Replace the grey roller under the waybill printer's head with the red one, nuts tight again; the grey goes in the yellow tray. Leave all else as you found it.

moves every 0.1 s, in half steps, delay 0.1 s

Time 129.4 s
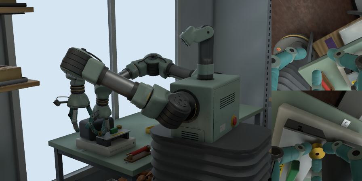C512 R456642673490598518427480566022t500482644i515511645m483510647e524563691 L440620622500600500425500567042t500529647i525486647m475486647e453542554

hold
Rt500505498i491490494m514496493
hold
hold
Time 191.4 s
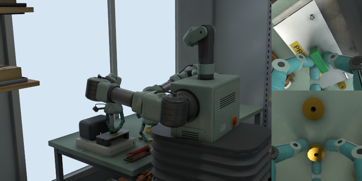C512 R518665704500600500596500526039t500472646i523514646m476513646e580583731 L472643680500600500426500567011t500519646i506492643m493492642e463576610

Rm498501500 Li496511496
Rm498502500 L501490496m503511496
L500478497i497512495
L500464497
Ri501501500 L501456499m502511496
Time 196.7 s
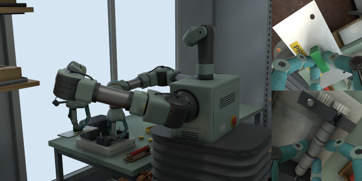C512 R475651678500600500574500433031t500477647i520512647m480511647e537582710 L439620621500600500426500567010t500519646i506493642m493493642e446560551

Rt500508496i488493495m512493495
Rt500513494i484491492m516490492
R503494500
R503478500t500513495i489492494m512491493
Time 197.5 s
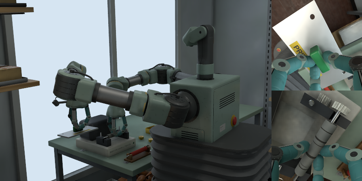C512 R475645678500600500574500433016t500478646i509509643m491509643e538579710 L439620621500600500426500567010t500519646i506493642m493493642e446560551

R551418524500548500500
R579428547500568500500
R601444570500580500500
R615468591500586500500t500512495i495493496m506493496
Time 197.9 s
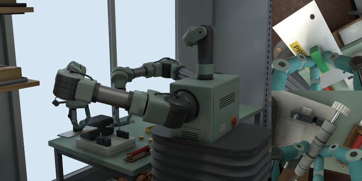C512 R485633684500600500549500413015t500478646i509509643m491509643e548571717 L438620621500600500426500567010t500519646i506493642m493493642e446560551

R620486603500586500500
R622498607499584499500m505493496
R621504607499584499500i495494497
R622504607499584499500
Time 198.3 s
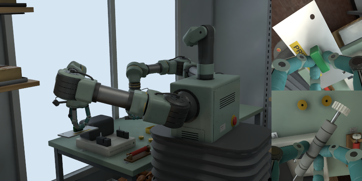C512 R503632701500600500505500400016t500478646i509509643m491509643e569573727 L439620622500600500426500567010t500519646i506493642m493493642e446561551

R622506607501584499500
R620512606501584499500
R616524602501584499500
R602546590500580500500
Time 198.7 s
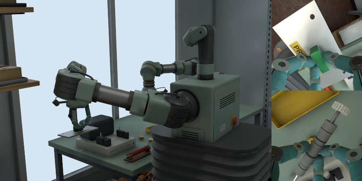C512 R519633716500600500465500406016t500478646i509509643m491509643e586575731 L439620622500600500426500567010t500519646i506493642m493493642e446561551

R584562574500574500500t500511496i496494497m504494497
R564566552500560500500
R543556533501546499500t500510496
R525534517i497495498m503494498
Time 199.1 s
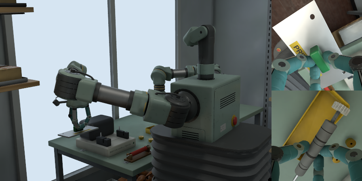C512 R532643728500600499432499426016t500478647i509509643m491509643e602582732 L439620622500600500426500567010t500519646i506493642m493493642e446561551

R512516508501514499500t500509496i499495498m502495498
R504504501t500508497i499496499m501495499
Rt500507497i500496499m500496499
hold
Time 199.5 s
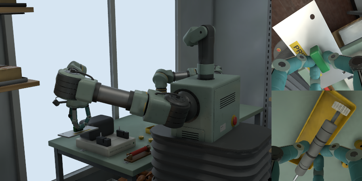C512 R534646730500600500426500433017t500478647i510509644m490509644e605584732 L439620622500600500426500567010t500519646i506493642m493493642e446561551

Ri501497499
Ri500496499
Rt500508497i498495499m502495498
R498496496t500510496i496494498m504494497
Ri495494497m505493497
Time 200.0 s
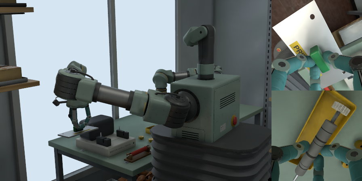C512 R534646730500600500426500433017t500478647i510509644m490510644e605584732 L439620622500600500426500567010t500519646i506493642m493493642e446561551

R498496496i497494497m504494497
Rt500509496i499495498m502495498
Rt500507497i500496499m500496499
Ri501497499m499496499
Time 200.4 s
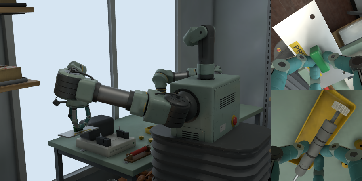C512 R534646729500600500426500433016t500478647i510509643m491509644e604584732 L439620622500600500426500567010t500519646i506493642m493493642e446561551

Ri500496499m500496499
Rt500509496i498495498m503494498
R501506496t500512495i494493496m506492496
R502524491t500513494i493492495m507492495e499504499
R505544488t500514494i493492495m507492495
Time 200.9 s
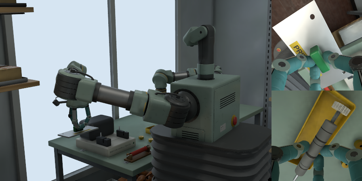C512 R534647729500600500426500433016t500478646i509509643m491509643e604585732 L439620622500600500426500567010t500519646i506493642m493493642e446561551

R505558488501502501500t500513495i494493496m506492496
R504562490
R503558494t500512495i496493497m505493497
R501550496499500501500t500511496i496494498m504494497
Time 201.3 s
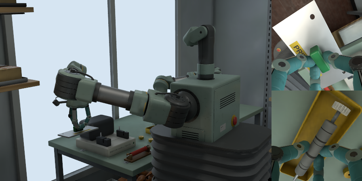C512 R534656728500600500425500433015t500478647i509509643m491509643e605587732 L439620622500600500426500567010t500519646i506493642m493493642e446560551

R500540497t500509497i498495499m502495498
R501528499t500508497i500496499m500496499
R501516499t500506498i502497500m498497500
Rt500505498i503498501m497498501
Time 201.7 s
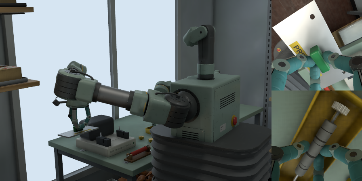C512 R534663728499600500425499433017t500478647i510509644m491510644e604591732 L439620622500600500426500567010t500519646i506493642m493493642e446561551

Rt500504498i504498501m497498501
Rt500503499i504499501m496498501
Ri505499501
Rt500503499
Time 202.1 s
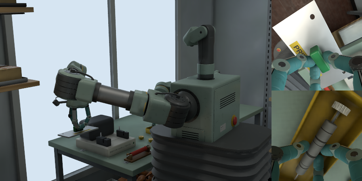C512 R534663728499600500425499433019t500478647i511510644m488510645e604591732 L439620622500600500426500567010t500519646i506493642m493493642e446560551

Rt500502499i502500500m499499500
Rt500501500i499500500m501500500
Rt500499500i500501500m500501500
Rt500497500i502501500m498502500
Rt500495500i503502500m496502500
Rt500495500i504503500m495503500
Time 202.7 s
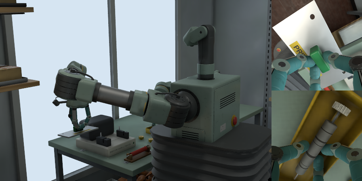C512 R534663728499600500426499433020t500477647i512510644m489510644e604591732 L439620622500600500426500567010t500519646i506493642m493493642e446561551

Rt500494500i504503501
Rt500493500i505504501m495504501
Rt500493501m495505502
Rt500492502i505505502
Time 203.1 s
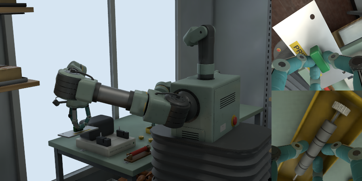C512 R534663728499600500426499433023t500476645i514510644m486510644e604591732 L439620622500600500426500567010t500519646i506493642m493493642e446561551

R501488499t500492502i504506502m495506502
R501468499t500491502i504506502m496506502
R500444497500496500500t500491502i503506501m496507501
R501422499500486500500m499504501
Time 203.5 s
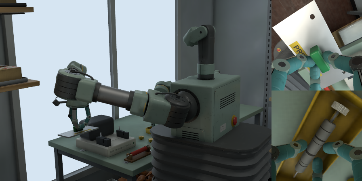C512 R534661728499600500426499433035t500470647i518514645m482514646e604590732 L439620622500600500426500567010t500519646i506493642m493493642e446561551

R498400490500468500500t500502500i501499500m499499500
R494382473500444500500t500506499i502497500m498497500
R483386441500426500500t500507499i503497501
R468408401500420500500m498498500
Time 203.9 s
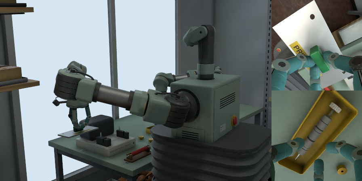C512 R534646726499600500439499420036t500471647i520514645m480514646e604582732 L439620622500600500426500567010t500519646i506493642m493493642e446560551

R455438368501420499500i502500501m498499501
R447460347501420499500e395466497
R441476339500422500500e376474491
R438486339500422500500e360480482
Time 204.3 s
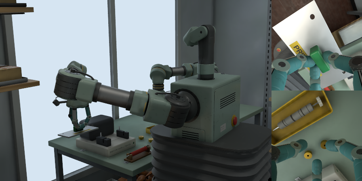C512 R527636706500600500479500402036t500474647i522513646m478513647e590576732 L439620622500600500426500567010t500519646i506493642m493493642e446561551

R434494340500424500500e350486472
R431500341500424500500e339490460
R428504341500424500500e336492446
R428506341497424500500e338492432
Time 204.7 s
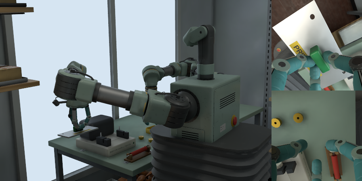C512 R518635685500600501516501401036t500474647i522513646m478513647e572574728 L439620622500600500426500567010t500519646i506493642m493493642e446561551

R433518350497424500500e349506425
R442538370497422500500e369516424
R457556402499430501500e402530441
R476564440499444501500
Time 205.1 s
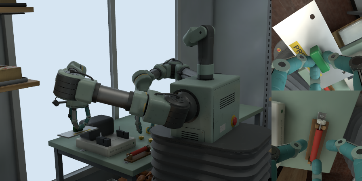C512 R507638661500600500555500416036t500474647i522513646m478513647e548574717 L439620621500600500426500567010t500519646i506493642m493493642e446561551

R490552472499462501500
R498532490
hold
hold
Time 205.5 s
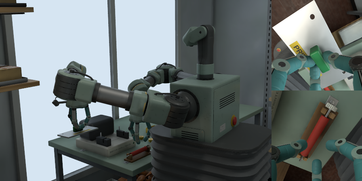C512 R503647653500600500574500433036t500474647i522513646m478513647e540579712 L439620622500600500426500567010t500519646i506493642m493493642e446560551

R503500500
hold
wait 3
R506498503
hold
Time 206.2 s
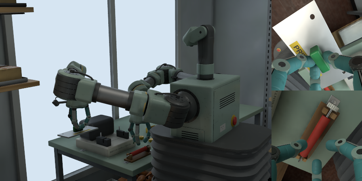C512 R503648653500600500575500434036t500474647i522513646m478513647e540579712 L439620621500600500426500567010t500519646i506493642m493493642e446560551

hold
hold
hold
R499516499t500496500i504502500m496502500
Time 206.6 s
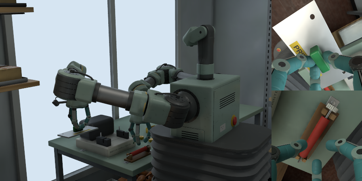C512 R504648654500600500575500434036t500474647i522513646m478513647e541579713 L439620621500600500426500567010t500519646i506493642m493493642e446560551

R497534497
R496550496t500497500
R497554497
R499552499501500501500
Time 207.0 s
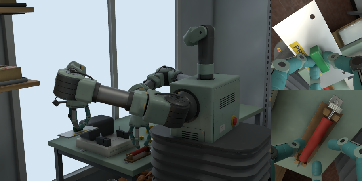C512 R503654653500600500575500434044t500470647i525515646m474515647e539584712 L439620621500600500426500567010t500519646i506493642m493493642e446560551

R501546499
R501532499
hold
hold
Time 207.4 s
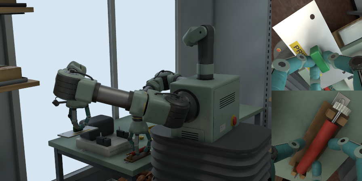C512 R502660653500600500575500434044t500470647i526515646m474515647e539588711 L439620621500600500426500567010t500519646i506493642m493493642e446560551

hold
hold
Rt500504500i497498500m504498500
Rt500505500i492495500m505497500
Rt500505500i496497500
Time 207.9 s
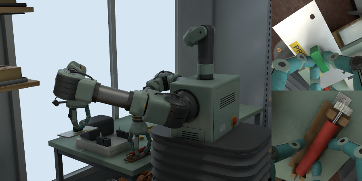C512 R502661653500600500575500434041t500472647i524514646m475514647e539588711 L439620621500600500426500567010t500519646i506493642m493493642e446560551

Rt500505500i496497500m505497500
Rt500505500i496498500m505497500
Rt500501499i497498499m503498499
Rt500505498i492495497m508496497
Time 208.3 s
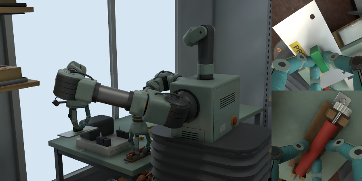C512 R502661653500600500575500434029t500478647i520512647m480512647e539588711 L439620621500600500426500567010t500519646i506493642m493493642e446560551

Rt500510495i487492493m513492493
R503494500t500512495i485490492m515491492
R503478500i488491493m511491493
R503458500t500513495i491491495m508491495
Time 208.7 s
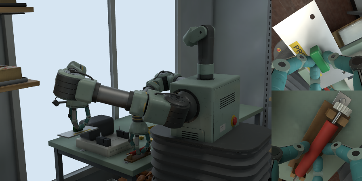C512 R502660653500600500575500434019t500479646i512510644m488510644e539588711 L439620621500600500426500567010t500519646i506493642m493493642e446560551

R501436501m506491496
R501418501i494491496m505491497
R496396507i494490496
R485384516
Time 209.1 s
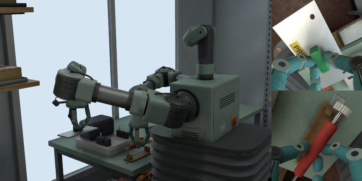C512 R502649653499600500575501434018t500479646i512509644m488509644e540580712 L439620621500600500426500567010t500519646i506493642m493493642e446560551

R460398542
R431428567i495490495m504490496
R411460589
R399482600
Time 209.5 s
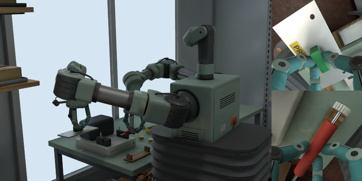C512 R493636662500600500575500434018t500478646i512509644m488508644e542571712 L439620621500600500426500567010t500519646i506493642m493493642e446560551

R402502600500502500500i496489496m504491496
R411516589
R435532566
R461540540t500515493i497490496m502491497
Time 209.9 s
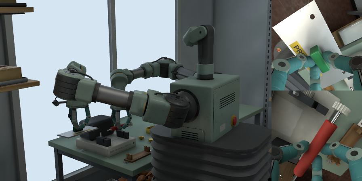C512 R479637675500600500574499433018t500478647i512508644m488508644e540571711 L439620622500600500426500567010t500519646i506493642m493493642e446560551

R483532519
R496518507
hold
R503500500i498489497m501491498
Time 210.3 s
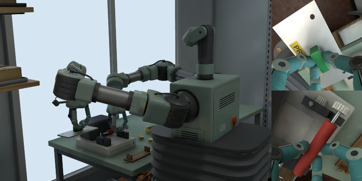C512 R475642678500600500574500433019t500478647i512508644m488508644e538574710 L439620621500600500426500567010t500519646i506493642m493493642e446560551

hold
hold
R500510497501496499500
R500522494503494497500
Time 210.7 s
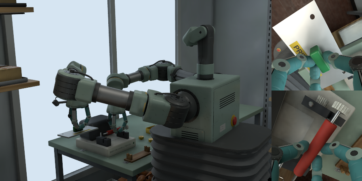C512 R475643678500600500574500433019t500478647i513508644m487508644e538574710 L439620621500600500426500567010t500519646i506493642m493493642e446560551

R500532494503494497500
R501534496i499490497m500491498
R503536497
R504534498
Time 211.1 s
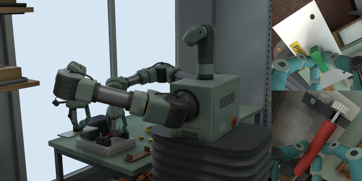C512 R475648678502600501576500435019t500478647i513508644m487508644e536576709 L438620621500600500426500567010t500519646i506493642m493493642e446560551

hold
R503512500
R503502500
hold
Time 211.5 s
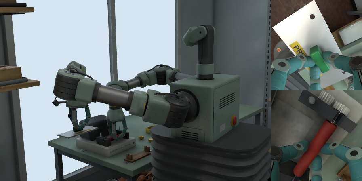C512 R475652678502600501576500435019t500477647i512508644m487508645e536579709 L439620622500600500426500567010t500519646i506493642m493493642e446560551

hold
R503498500t500512495i499493498m501496499
Rt500504498i500497499m500498499
Rt500499500i501500500m499500500
Rt500498500i502501500m498501500
Rt500497500i503501500m496501500
Rt500496499i505502500m495502500
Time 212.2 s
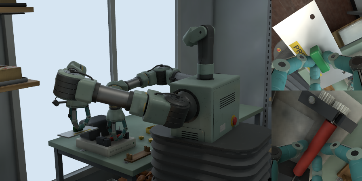C512 R475652678502600501576500435022t500475647i513509644m487509644e536580709 L439620621500600500426500567010t500519646i506493642m493493642e446560551

Ri509504501m492504501
Rt500499500i508503502m493504502
R503494500
R503476500t500501500i503501501
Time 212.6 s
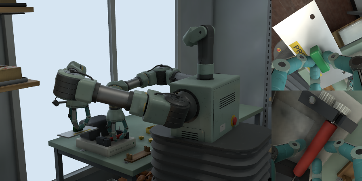C512 R475652678502600501576500435035t500472646i520512645m480512645e536580709 L439620621500600500426500567010t500519646i506493642m493493642e446560551

R506454500500498500500t500501500
R511426502500494500500m499500500
R523410507500488500500 L506496503
R551410524500478500500 L515498519
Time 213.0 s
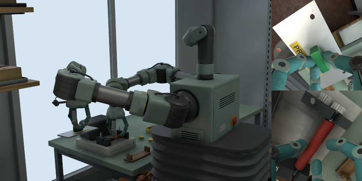C512 R475647678502600502577500436037t500473646i523513646m478513646e537576709 L439620621500600500426500567010t500519646i506493642m493493642e446560551

R582424544499472501500 L529502542
R608450563497468500500 L549508577501500501500
R626474576497468500500 L566512606
R633490580499470499500 L577514626503500503500
